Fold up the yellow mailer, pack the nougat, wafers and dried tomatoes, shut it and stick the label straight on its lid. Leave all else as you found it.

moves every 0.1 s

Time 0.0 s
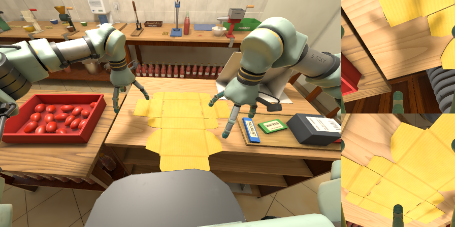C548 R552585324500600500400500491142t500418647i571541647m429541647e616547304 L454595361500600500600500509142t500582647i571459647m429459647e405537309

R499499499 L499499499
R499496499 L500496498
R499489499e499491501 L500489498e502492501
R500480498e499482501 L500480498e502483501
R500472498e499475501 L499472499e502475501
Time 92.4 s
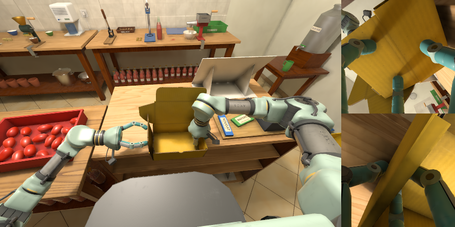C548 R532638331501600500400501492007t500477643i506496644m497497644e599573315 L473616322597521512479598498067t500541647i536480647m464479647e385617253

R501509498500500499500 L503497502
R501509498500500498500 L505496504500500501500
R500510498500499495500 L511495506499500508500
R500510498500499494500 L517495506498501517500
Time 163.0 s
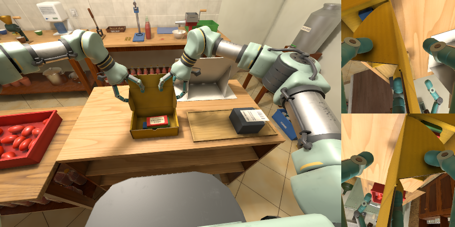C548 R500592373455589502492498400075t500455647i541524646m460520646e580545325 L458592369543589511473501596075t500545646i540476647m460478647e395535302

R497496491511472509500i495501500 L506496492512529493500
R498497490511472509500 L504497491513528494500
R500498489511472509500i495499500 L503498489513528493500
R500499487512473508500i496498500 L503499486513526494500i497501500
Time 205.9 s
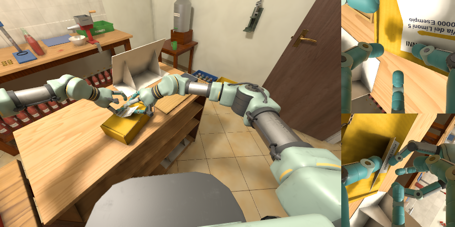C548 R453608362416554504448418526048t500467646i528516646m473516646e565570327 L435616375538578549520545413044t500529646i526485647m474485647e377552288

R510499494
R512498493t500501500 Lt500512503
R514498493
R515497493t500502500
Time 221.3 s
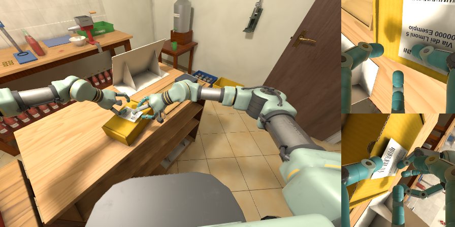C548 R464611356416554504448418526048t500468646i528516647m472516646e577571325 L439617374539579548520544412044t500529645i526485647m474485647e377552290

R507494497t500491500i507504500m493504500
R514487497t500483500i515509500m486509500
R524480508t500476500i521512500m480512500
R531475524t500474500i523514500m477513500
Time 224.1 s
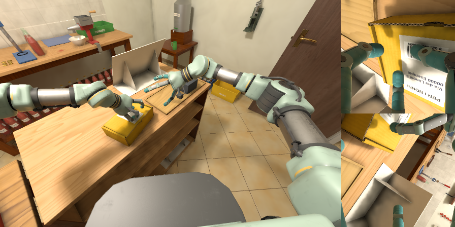C548 R484596376416554504448419526142t500418647i571541646m429541646e584564323 L457617364531581549500552414043t500527646i526485647m474485647e384548296

L500502499t500503501
Lt500504501
Lt500505501
L500502500500500501500
Lt500506502
Lt500507502
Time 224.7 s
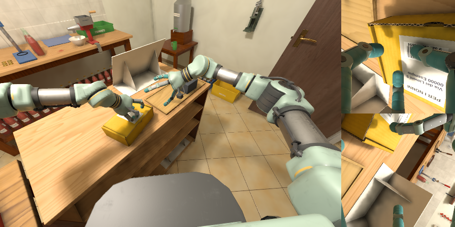C548 R484596376416554504448418526142t500418647i571541646m429541646e584564323 L457617364531582549500552414043t500527645i526485647m474485647e384548296

R501499498 L500501499500500500500
Lt500508503
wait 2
Lt500508502
Lt500509502
L501502499
L502501499500501500500t500509502
L506500504t500509502
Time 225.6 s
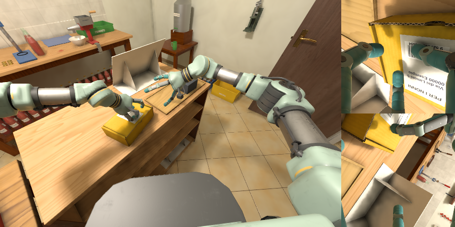C548 R484596376416554504448419526142t500418647i571541646m429541646e584564323 L457617364531582549499551414044t500529646i526485647m474485647e385547296

L510500512500501501500t500509502
L504501518500499499500
L488502520499497496500
L473503518498494493500
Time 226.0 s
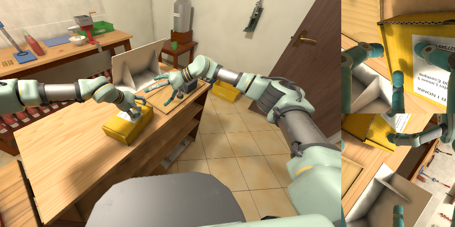C548 R484596376416554504448418526142t500418647i571541646m429541646e584564323 L458616370532582548500551414046t500533647i526485647m474485647e387547298

L464503517498493492500t500504502
L462503516498493492500
L461503516497493492500t500504502
L464504510497494493500t500504501
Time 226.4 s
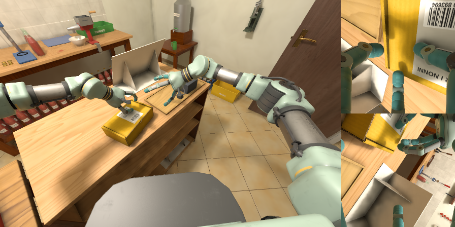C548 R484596376416554504448418526142t500418647i571541646m429541646e584564323 L446616376537580548513547413046t500532647i526485647m474485647e382550294

L468504499498495495500t500504501
L474504487t500503501
L478503477500498499500t500504501
L489502472501500501500e486497483
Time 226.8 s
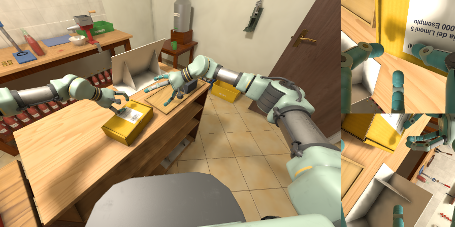C548 R484596376416554504448418526142t500418647i571541646m429541646e584564323 L437616374538579548519544412044t500529647i526485647m474485647e376552287

L504502472501503504500
L520501475502505506500
R501498499 L531501479502506508500t500507502
L536501481503507508500t500508502
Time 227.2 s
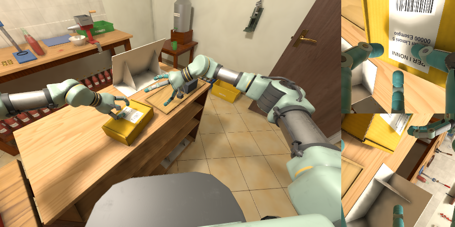C548 R484596376416555504448419526142t500418647i571541646m429541646e584564323 L441616365536580549513548413044t500529646i526485647m474485647e375549286

L537501482503507509500
L534498482502506508500
L529493484502505506500
L520487488501504504500t500507501
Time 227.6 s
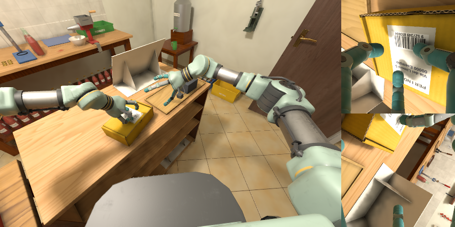C548 R484596376416554504448419526142t500418647i571541646m429541646e584564323 L453615359532581549501551414047t500533648i526485647m474485647e379546291

L510484493
L504485496500501501500t500496499
Lt500494499
hold
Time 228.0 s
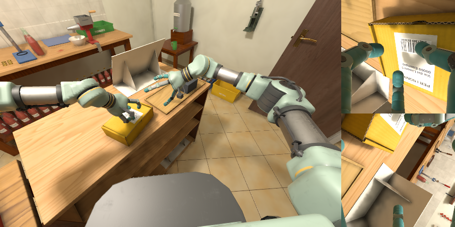C548 R484595376416554504448418526142t500418647i571541646m429541646e584564323 L455611357531582548498551414046t500533647i526485647m474485647e380543291

L500498499
hold
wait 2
L497492495t500503500i503498500m497498500
L493485491t500512500i511494500m490494500
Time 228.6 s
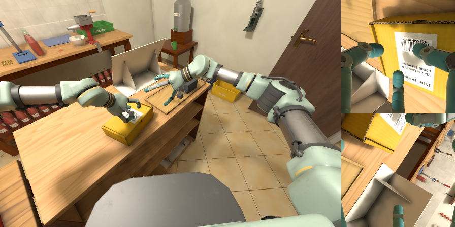C548 R484596376416554504448419526142t500418647i571541646m429541646e584564323 L455610357531582548498551414046t500531647i527484647m473484647e380543291

L486474485500499498500t500520500i517490500m483490500
L481468479t500524500i522488500m478488500
L473467473500498497500t500526499i523487499m476486499
L467472467499497496500t500527499i524486499m476486499
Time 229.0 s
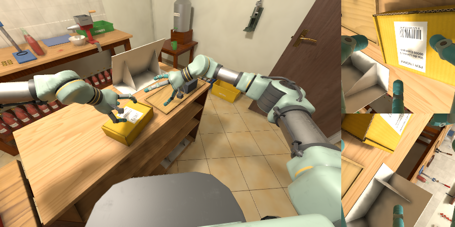C548 R484595375416554504448418526142t500418647i571541646m429541646e584564323 L448600350532581549500552414098t500558647i549472647m451472648e373538281

L462477463498496495500t500521500i522487499m478487499
L461480462498496495500
L467485467498497496500t500507500
L476489475498498497500t500505499
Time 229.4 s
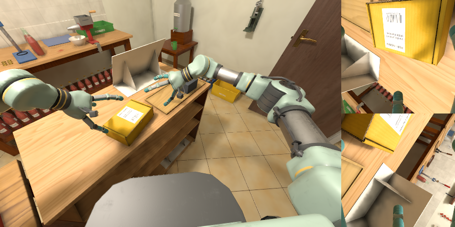C548 R484595376416555504448419526142t500418647i571541646m429541646e584564323 L434593338535580549508550414142t500580647i571459646m429459646e362539261

L488493486t500502499
hold
Lt500499500
L501499500
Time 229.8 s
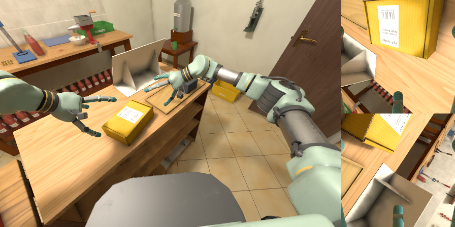C548 R484596376416555504448419526142t500418647i571541646m429541646e584564323 L431591334536580548509548413142t500582646i571459646m429459646e360540256

hold
hold
hold
hold
